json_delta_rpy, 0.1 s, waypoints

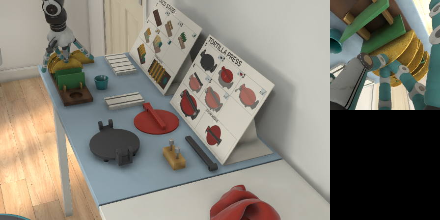R 480 44 124, 20 15 -97, 33 92 21, 2, tips 0 -5 146, 92 -30 144, 6 9 147, -6 9 148, -96 -31 143. Base. Camera -405 -1448 921, 59 62 -51, 73 -68 3

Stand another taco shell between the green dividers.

{"arm": {"position": {"x": -0.6, "y": 0.2, "z": -17.8}, "rotation": {"roll": -0.1, "pitch": -0.1, "yaw": 0.0}, "grip": 0.00, "thumb": {"thumb_x": 0.0, "thumb_y": 4.3, "thumb_z": -1.8}, "index": {"index_x": 0.3, "index_y": 0.0, "index_z": -0.7}, "middle": {"middle_x": -5.6, "middle_y": -5.6, "middle_z": -4.5}, "ring": {"ring_x": 4.3, "ring_y": -5.4, "ring_z": -3.8}, "little": {"little_x": -4.7, "little_y": -1.4, "little_z": -3.6}}, "base": {"forward": -0.1, "left": -0.3, "turn_left": 0.0}}
